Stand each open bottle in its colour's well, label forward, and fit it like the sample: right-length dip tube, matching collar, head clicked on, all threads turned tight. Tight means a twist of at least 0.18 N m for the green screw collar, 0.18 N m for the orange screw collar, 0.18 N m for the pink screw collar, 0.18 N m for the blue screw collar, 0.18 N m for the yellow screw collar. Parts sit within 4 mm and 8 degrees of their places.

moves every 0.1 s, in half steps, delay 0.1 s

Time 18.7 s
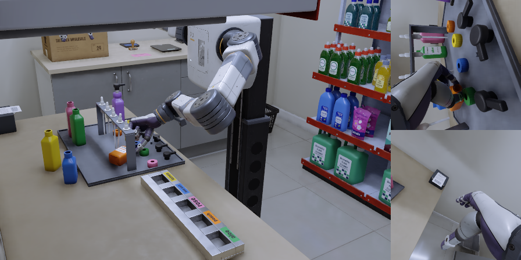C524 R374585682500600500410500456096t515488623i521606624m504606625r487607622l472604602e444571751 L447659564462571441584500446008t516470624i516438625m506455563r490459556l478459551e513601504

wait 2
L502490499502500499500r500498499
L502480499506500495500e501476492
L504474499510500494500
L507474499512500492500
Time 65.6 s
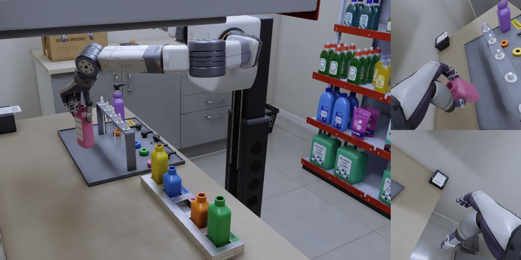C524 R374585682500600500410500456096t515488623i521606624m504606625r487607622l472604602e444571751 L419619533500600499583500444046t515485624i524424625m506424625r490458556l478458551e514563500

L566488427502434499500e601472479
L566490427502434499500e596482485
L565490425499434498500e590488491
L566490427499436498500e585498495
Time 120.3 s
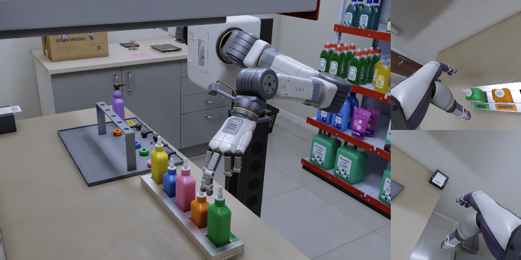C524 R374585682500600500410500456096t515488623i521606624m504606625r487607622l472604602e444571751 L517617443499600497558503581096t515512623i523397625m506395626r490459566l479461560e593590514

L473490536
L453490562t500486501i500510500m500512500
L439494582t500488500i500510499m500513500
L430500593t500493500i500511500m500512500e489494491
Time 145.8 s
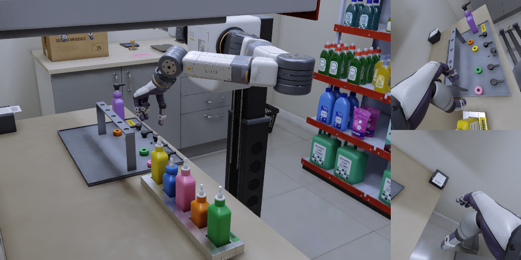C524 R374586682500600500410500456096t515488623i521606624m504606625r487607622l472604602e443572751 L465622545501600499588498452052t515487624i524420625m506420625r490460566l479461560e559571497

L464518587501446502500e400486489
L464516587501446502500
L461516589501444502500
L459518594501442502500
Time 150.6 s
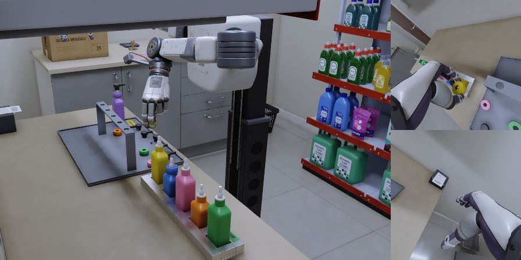C524 R374585682500600500410500456096t515488623i521606624m504606625r487607622l472604602e443572751 L470619527499600501503499600024t515474624i524434626m506435625r490457556l478459551e534558497

L532492421499466498500t503486496
L522512446499472498500t503483495i498510497m500505498
L509514471497482500500t503485496
Lt502487497i499509498m500504499
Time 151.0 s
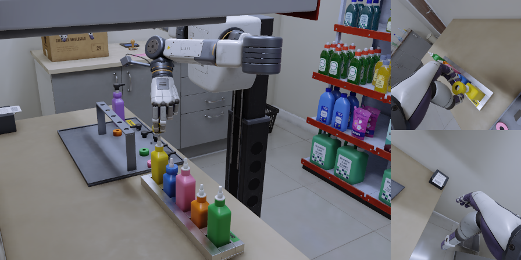C524 R374585682500600500410500456096t515488623i521606624m504606625r487607622l472604602e443572751 L476618512499600501480498598024t515473624i524434625m506435624r490457556l478459551e543561496

hold
hold
hold
hold
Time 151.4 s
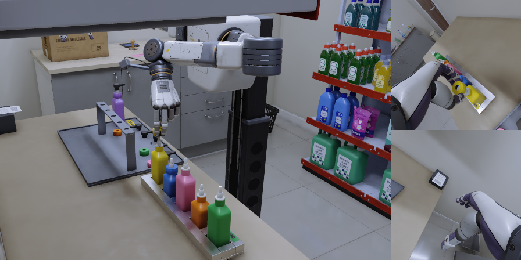C524 R374585682500600500410500456096t515488623i521606624m504606625r487607622l472604602e443572751 L476618512499600500479499598024t515473624i524434626m506435625r490457556l478459551e542561496

L500516500
L501530502502500499500
L501538502
L500538500
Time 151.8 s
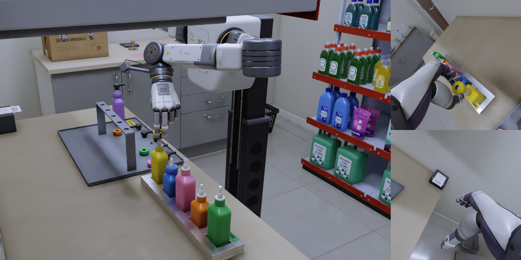C524 R374585682500600500410500456096t515488623i521606624m504606625r487607622l472604602e443572751 L476622512500600501479499598024t515474624i524434626m506435625r490457556l478459551e542563496

L500536500
L500532500
L500520500
hold
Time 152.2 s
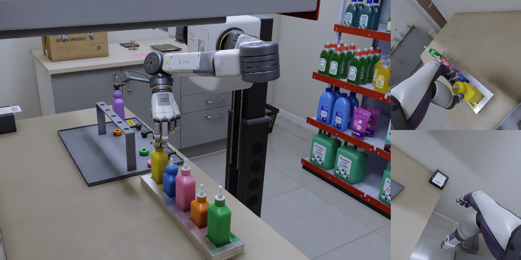C524 R374585682500600500410500456096t515488623i521606624m504606625r487607622l472604602e443572751 L476629512500600501479499598024t515474624i524434626m506435625r490457556l478459551e541565495

Lt502486496i498510497
Lt502484495i498511496m500505498
L500502500500506500500t503480494i498513496m500507497e501496502
L500502500500528500500e523498502
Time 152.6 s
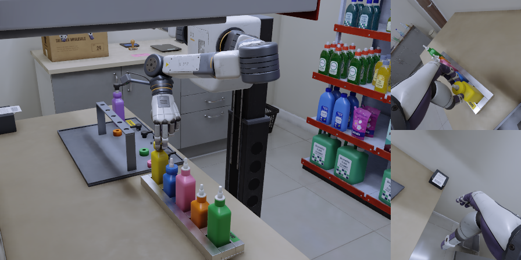C524 R374585682500600500410500456096t515488623i521606624m504606625r487607622l472604602e443572751 L476629512500600500482499598023t515473624i524434625m506436624r490457556l478459551e541565495

L500502500502556499500m499506498
L502502499502584499500t502483496i498511497m499505499
L502502499500604500500t502481494i498513496m500506498
L502502499501612502500
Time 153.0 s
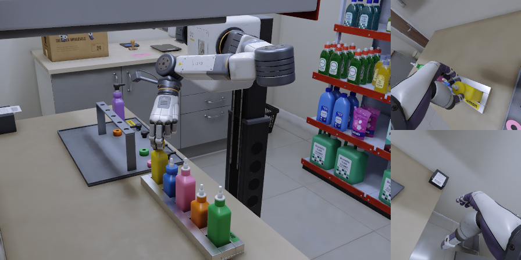C524 R374586682500600500410500456096t515488623i521606624m504606625r487607622l472604602e443572751 L476629512501600501533499595023t516473624i524434625m506436624r490457556l478459551e557569496

L500502497501610502500
L499502498500606500500
L500502500498602501500
L500502500501596502500e552528529
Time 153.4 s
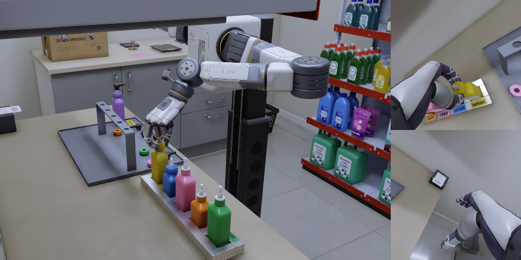C524 R374586682500600500410500456096t515488623i521606624m504606625r487607622l472604602e444572751 L476629512502600500592499539023t516473624i524434625m506436624r490457556l478459551e578577503

L499502498501592502500
L497502500501590502500
L499502498501590502500
L500502500500590500500
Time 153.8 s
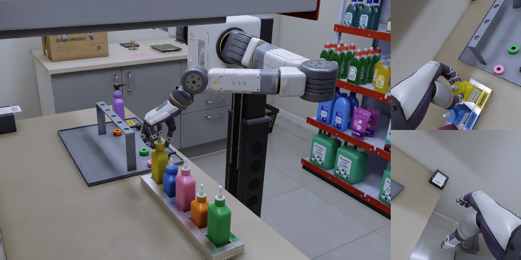C524 R374585682500600500410500456096t515488623i521606624m504606625r487607622l472604602e443572751 L476629512501600500597499477023t516473624i524434625m506436624r490457556l478459551e581578504

L498502501500596500500
L498502501502602499500
L498502501502608499500
L498502501500614500500e404460472
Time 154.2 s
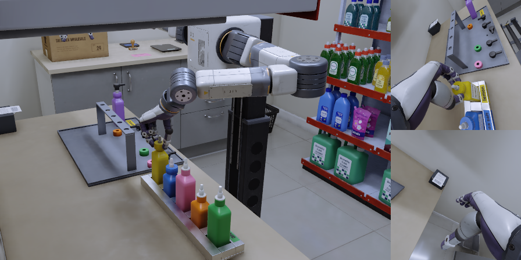C524 R374585682500600500410500456096t515488623i521606624m504606625r487607622l472604602e443572751 L476629512501600499558499418023t516473624i524434625m506436624r490457556l478459551e569573499

L498502501500614500500
L500502500499616498500
L501502502499614498500e394476488
L500502500500614500500
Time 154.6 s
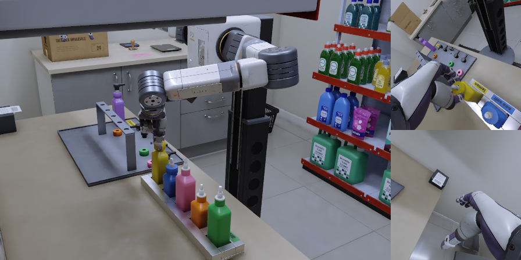C524 R374585682500600500410500456096t515488623i521606624m504606625r487607622l472604602e443572751 L476630513500600499481499402023t516473624i524434625m506436624r490457556l478459551e548567495

L500502500500614500500e406476502
L501502502499614498500
L503502500497614500500
L503502500499616498500e444484509
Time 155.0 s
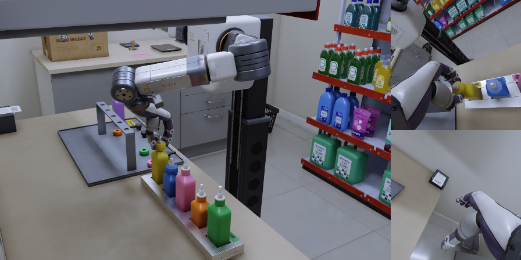C524 R374586682500600500410500456096t515488623i521606624m504606625r487607622l472604602e443572751 L476630513499600499421499439023t516473624i524434625m506436624r490457556l478459551e532564496

L502502499500596500500
L500502500500556500500
L500502500500518500500t501482495i498512497m500504499
Lt501485496i498511497m500503499
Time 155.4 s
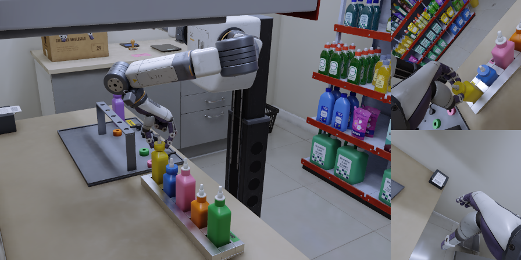C524 R374585682500600500410500456096t515488623i521606624m504606625r487607622l472604602e443572751 L476630513499600500402499479024t515473624i524434625m506436625r490457556l478459551e527562497

Lt500486496i498510497
Lt500492498i499506498m500502499
L500502500500498500500t500498500i500501500m500501500
L500502500500486500500t501501500i500498500m500498500
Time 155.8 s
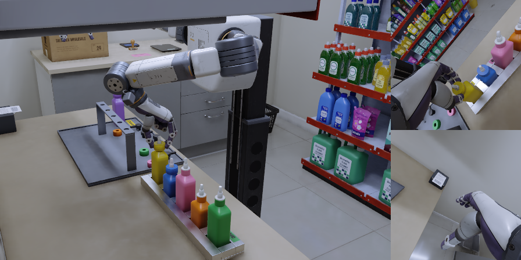C524 R374586682500600500410500456096t515488623i521606624m504606625r487607622l472604602e443572751 L476630513499600500402499479025t515475624i524434625m506436624r490457556l478459551e526562497

L500502500500462500500t501503500i500496500m500496500
L500502497500434500500t500506500i500493500m500492500r500501502l500501501
L500500497500410500500i500494500l501502503e542510493
L502500499500394500500t500503500r500501505l501502505
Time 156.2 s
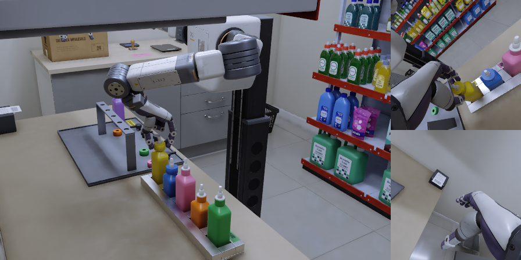C524 R374586682500600500410500456096t515488623i521606624m504606625r487607622l472604602e443572751 L476630513500600499419499441037t515480624i524427625m506428625r490458557l478460552e531564496

L502500499500390500500i500499500e571512494
L502500499501390502500m500499500r500501506
L500500500500388503500r500501505l500500502e594514501
L500500500498390501500r500501503
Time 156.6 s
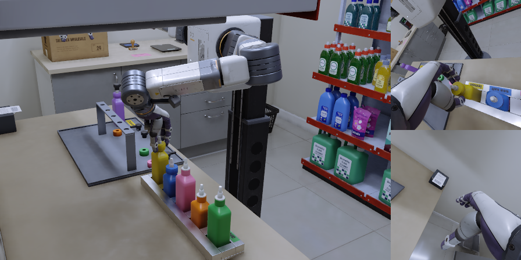C524 R374585682500600500410500456096t515488623i521606624m504606625r487607622l472604602e443572751 L476630512500600499485499401039t515481624i524426625m506427625r490460564l479461556e547567495

L500500500500390500500r500500502l500500502
L502500499501388502500
L502500499500388503500l500500502
L500498500500392503500
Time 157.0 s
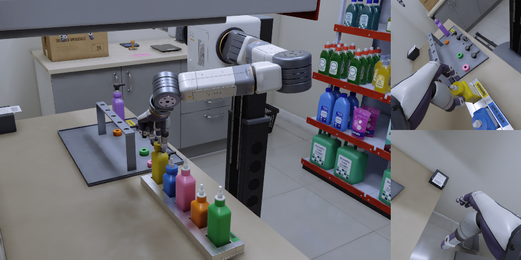C524 R374585682500600500410500456096t515488623i521606624m504606625r487607622l472604602e443572751 L476630512501600499560499420040t515481624i524426625m506426625r490460566l478461559e567573499

L500498500498396501500
L498498501500402500500
L498500501500406500500
L498500501501410502500e530518519
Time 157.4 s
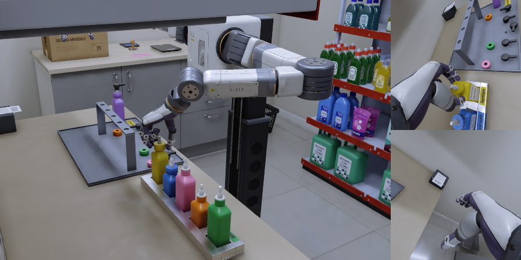C524 R374585682500600500410500456096t515488623i521606624m504606625r487607622l472604602e443572751 L476630512501600500598499478040t515481624i524426625m506426625r490460566l478461559e580578504

L500500500500428503500
L499498498500464503500
hold
hold
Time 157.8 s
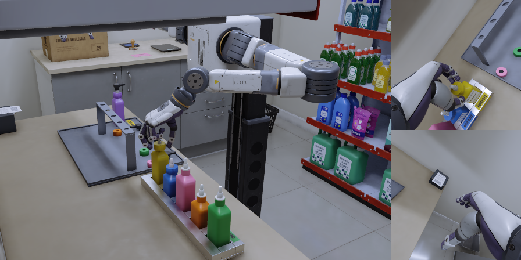C524 R374585682500600500410500456096t515488623i521606624m504606625r487607622l472604602e443572751 L476630512500600500599500510040t515481624i524426625m506426625r490460566l478461560e582579505

hold
L502500499499500498500t500491500i500505500m500504500
L503500500
Lt500496500i500505500m500504500
L500500500500504500500t500497500i500505500m500504500
